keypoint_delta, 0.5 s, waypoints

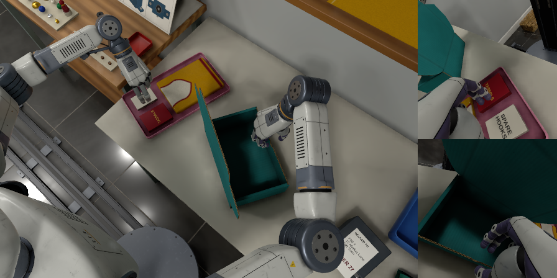R 136 824 342, 24 97 4, -96 24 -15, 28, tips 15 25 124, 23 68 125, 6 68 125, -10 40 67, -21 39 60. L -285 886 558, 0 100 0, -55 0 83, 68, tips 15 -5 124, 24 -88 126, 6 -88 125, -10 -40 66, -21 -39 59. Base. Camera 1760, -5 92 39, 100 6 0

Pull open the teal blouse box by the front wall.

R499524504505497514500501500t500500500i501500501m500501501r500500500l500500500 L500500500497499504503499497t500500500i500500500m500500500r500500499l501500500 B500500500
